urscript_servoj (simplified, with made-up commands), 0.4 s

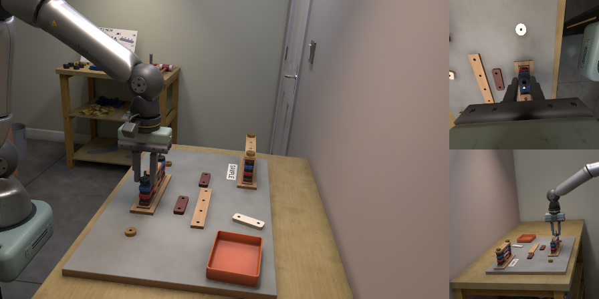R joints 48 4 -48 117 3 61 -97, 8 -386 103, 0 0 -100, 2 100 0, 25. Torso joints 404. Base. Camera -752 -579 501, 93 2 -38, 5 -99 8
servoj([0.8461, 0.0714, -0.8386, 2.0399, 0.0558, 1.0566, -1.6889])
rq_move(197)
set_torso([0.404])
set_base([0.000, 0.000, 0.0000])

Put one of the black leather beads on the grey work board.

servoj([0.8312, 0.0253, -0.8327, 1.9765, 0.0156, 1.1505, -1.6488])
rq_move(202)
set_base([0.000, 0.000, 0.0002])
